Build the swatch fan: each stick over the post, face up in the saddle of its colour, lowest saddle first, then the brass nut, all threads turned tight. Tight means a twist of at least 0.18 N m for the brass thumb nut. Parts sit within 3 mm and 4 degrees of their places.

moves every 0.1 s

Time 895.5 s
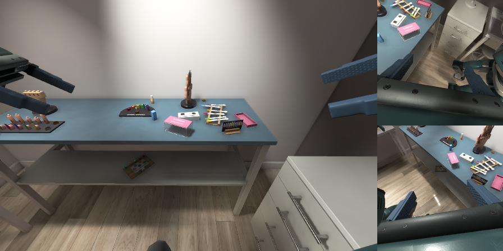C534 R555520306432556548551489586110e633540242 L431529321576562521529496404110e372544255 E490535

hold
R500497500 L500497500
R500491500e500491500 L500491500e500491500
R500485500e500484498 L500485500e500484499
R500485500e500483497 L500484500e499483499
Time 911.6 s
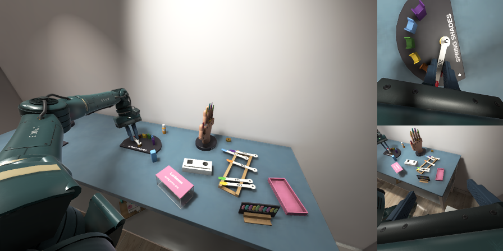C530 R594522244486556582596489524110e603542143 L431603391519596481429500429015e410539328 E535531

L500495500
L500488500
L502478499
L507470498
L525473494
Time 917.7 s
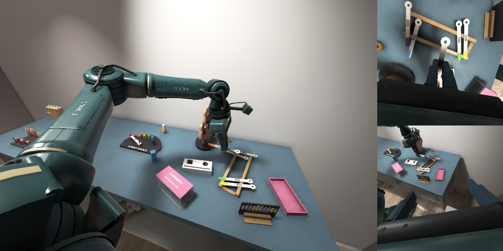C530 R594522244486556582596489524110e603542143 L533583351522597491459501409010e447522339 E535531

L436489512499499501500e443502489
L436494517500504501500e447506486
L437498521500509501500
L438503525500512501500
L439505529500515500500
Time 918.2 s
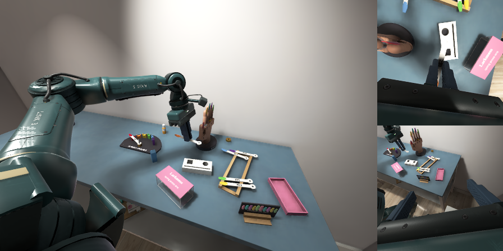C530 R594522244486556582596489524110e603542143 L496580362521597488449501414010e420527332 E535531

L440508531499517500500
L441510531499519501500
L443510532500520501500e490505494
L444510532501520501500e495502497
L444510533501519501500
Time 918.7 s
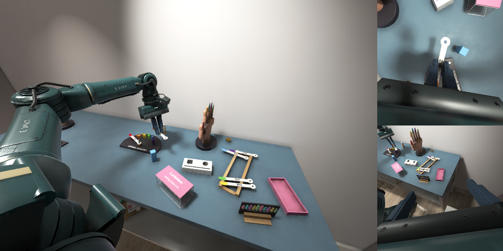C530 R594522244486556582596489524110e603542143 L464585378515597481422500437010e412532328 E535531

L443510533500519501500
L443509532500519500500
L446509529501518500500
L458512522501514501500
L472515514501509502500
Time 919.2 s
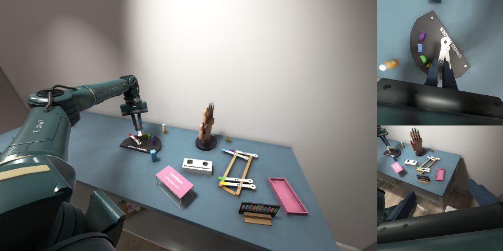C530 R594522244486556582596489524110e603542143 L438591392509597477407500463010e416535331 E535531

L486513507500505501500
L496509503
hold
hold
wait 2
L500501500
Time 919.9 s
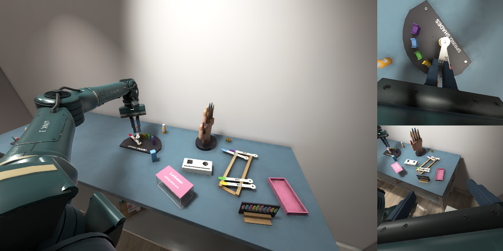C530 R594522244486556582596489524110e603542143 L435594393508597477406500466010e417536332 E535531

L500502500
L500505500
L501507500501500500500
L501507500
L500507500
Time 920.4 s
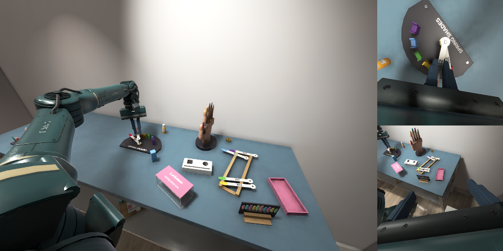C530 R594522244486556582596489524110e603542143 L436597393508597478406500466010e417537332 E535531

L500508500
L500507500
L500505500
L500503500
hold
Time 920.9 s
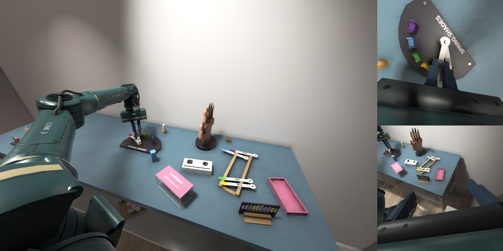C530 R594522244486556582596489524110e603542143 L436600393508597478406500466010e417538332 E535531

hold
hold
L500503500
L500505500
L500506500
L500505500500500500510
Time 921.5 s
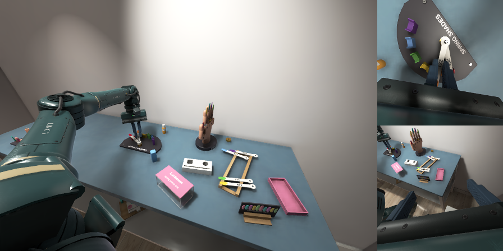C530 R594522244486556582596489524110e603542143 L435601393508597478406500466010e417538332 E535531

L500503500500500500505
hold
L498501500500500501500
hold
hold
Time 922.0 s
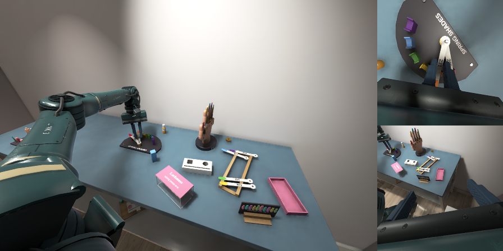C530 R594522244486556582596489524110e603542143 L435602393508597478406500466015e417539332 E535531

L500496500
L500489500
L501479499e498491498
L504472496500498500500e496486497
L517473486499493501500e489489492
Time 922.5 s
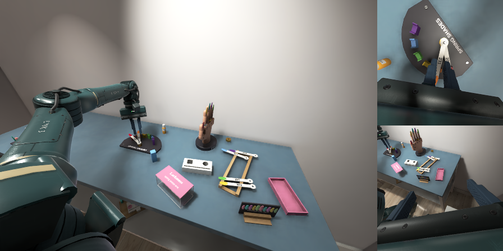C530 R594522244486556582596489524110e603542143 L436596393508597478406500465015e416535331 E535531

L532479474498487503507
L543489466498483504500
L548497463498481504500
L551500462497481504500
L553500462497481503500
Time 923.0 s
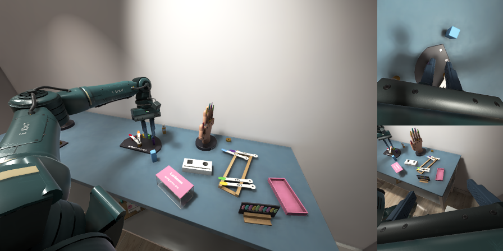C530 R594522244486556582596489524110e603542143 L458589376508597477421492439022e410534327 E535531

L554501462497482503500e507494504
L554501463496482503500e512493507
L554500465496482502500e518491510
L555501465496483502500
L556500465497483501500
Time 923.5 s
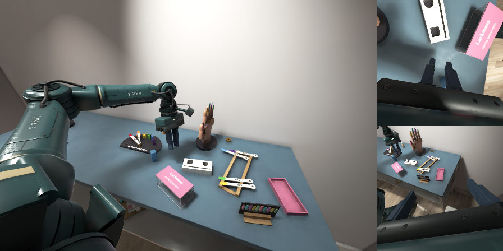C530 R594522244486556582596489524110e603542143 L487589357510596475446484417022e418530331 E535531

L555501466497483501500
L555500467496484501500e533488512
L555500467496485501500
L555500468496485501500
L555501469495486501500
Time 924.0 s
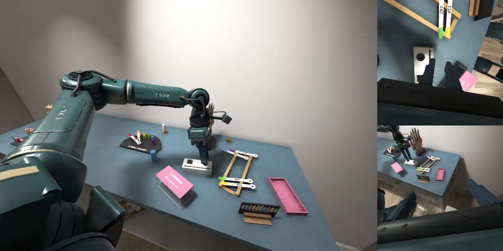C530 R594522244486556582596489524110e603542143 L514589340515595473469478407022e436525338 E535531

L555501471493489501500
L552503474493491501500e548499505
L540511481494494501500e539503503
L527518488496497500500e528508502
L513518495
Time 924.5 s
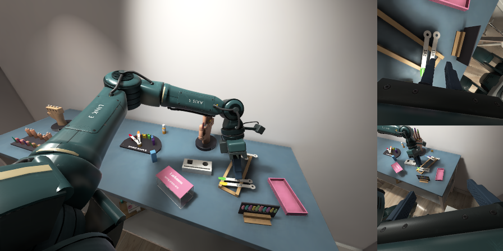C530 R594522244486556582596489524110e603542143 L541593327517592465486467407022e458526341 E535531

L504512499499500500500
L501505500
L500502500
hold
hold
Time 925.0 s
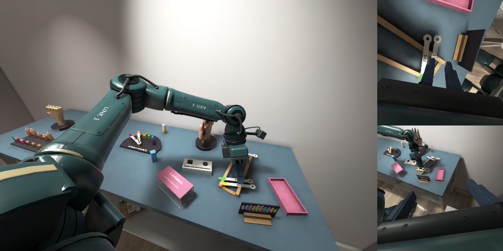C530 R594522244486556582596489524110e603542143 L542597326517592464486466407022e460528341 E535531

L500502500
L500505500
L500508500
L500510500
L500509499
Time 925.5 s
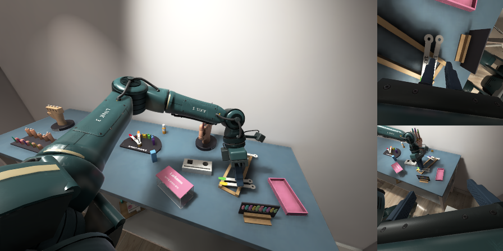C530 R594522244486556582596489524110e603542143 L542600326517592464486466407022e460529341 E535531

L500508499
L500506500
L500505500
L500503500
hold
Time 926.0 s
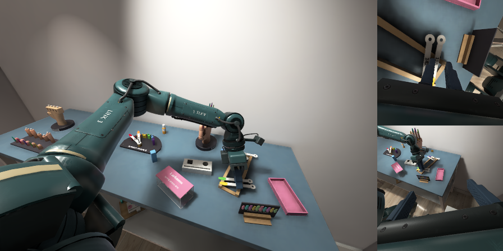C530 R594522244486556582596489524110e603542143 L542603326517592464486466407022e460531341 E535531

L500501501502500500500
L500502502504500499500
L500502503508500499500
L500503504511500498500
L500503502512500498500
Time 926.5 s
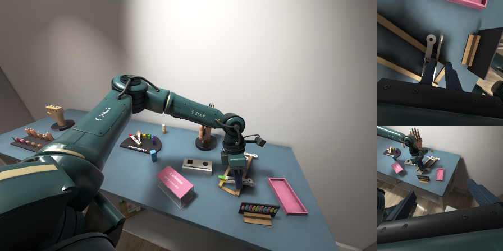C530 R594522244486556582596489524110e603542143 L542604327519595476486479403022e460528341 E535531

L500502501513500498500
L501502501513500498500e503484496
L501502501511500498500
L500502501508500499500
L500501500506500499500
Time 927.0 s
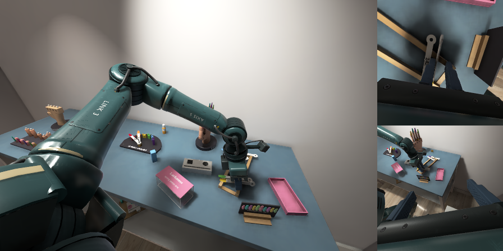C530 R594522244486556582596489524110e603542143 L542605328522597495485498401022e461522339 E535531

hold
hold
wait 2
L500499500
L499497500
L500495499
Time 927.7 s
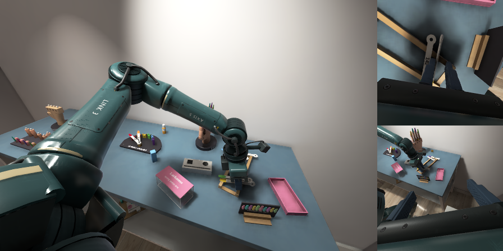C530 R594522244486556582596489524110e603542143 L542604327522597496485500401022e461521339 E535531

L500495499
L500496498
L500497498
L500499497
L499500497
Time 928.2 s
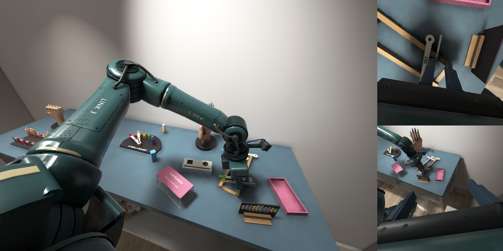C530 R594522244486556582596489524110e603542143 L542602326522597496485500401022e461520339 E535531

L499500497
L499500497
L500499498
L500498499
L500494501
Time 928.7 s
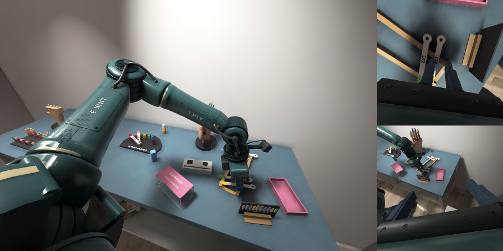C530 R594522244486556582596489524110e603542143 L542602325522597496485500401022e461519339 E535531

L500491503
L501490505
L501492505
L501495504
hold
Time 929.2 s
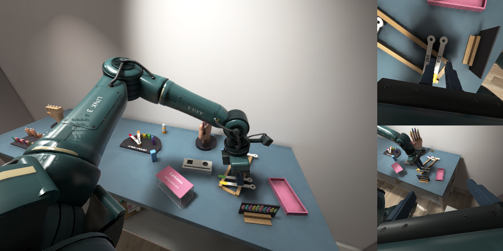C530 R594522244486556582596489524110e603542143 L542598327522597496485500401022e460518338 E535531

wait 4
L500501499
hold
hold
hold
L501504501500501500493
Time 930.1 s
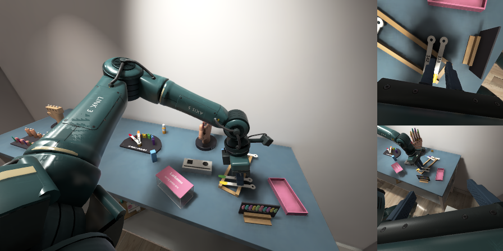C530 R594522244486556582596489524110e603542143 L542598327522597496485500401022e460518338 E535531

L501509501
L500514501500501500500
L500515500
L500512500
L500506500
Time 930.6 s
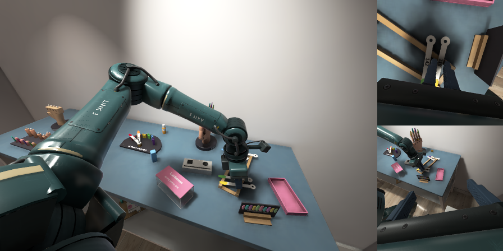C530 R594522244486556582596489524110e603542143 L542604327522597496484500401015e461521339 E535531

L500503500
hold
hold
L500500500500500500485
hold
hold
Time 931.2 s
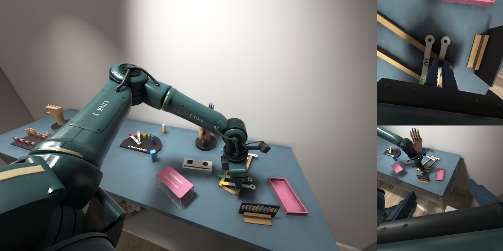C530 R594522244486556582596489524110e603542143 L543605327522597496484500401010e461522339 E535531

hold
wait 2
L500495500
L500489500e498492498
L499477500500501500500e495486496
L495469503500502500500
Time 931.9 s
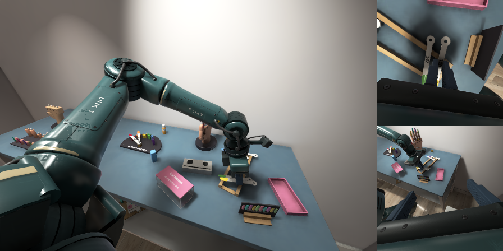C530 R594522244486556582596489524110e603542143 L542598328523597496483500401010e460518338 E535531

L480469512500507500500
L463474523500513501500
L451484530500517500500
L444492534500519500500
L442497536500521501500e450515492
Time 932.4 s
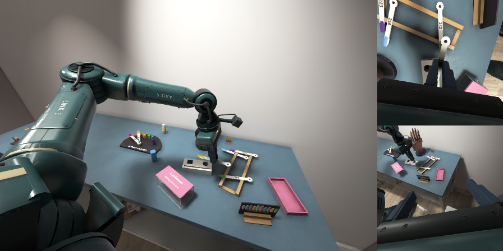C530 R594522244486556582596489524110e603542143 L522588340521597491460501408010e436520337 E535531

L442498538500522501500e458515490
L443499538500523501500e464514489
L443501538500523501500e470513489
L443502540500524501500e477512491
L443502540500524501500e482510492
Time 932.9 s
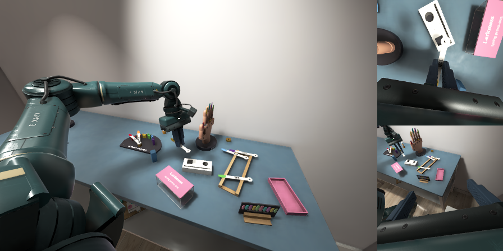C530 R594522244486556582596489524110e603542143 L488588362515597483423500436010e418528331 E535531

L443503540500524501500e489507495
L443503541500524501500e495506498
L443503541501525501500e500505501
L444503540501525501500e505502503
L445502540501526501500e511499506
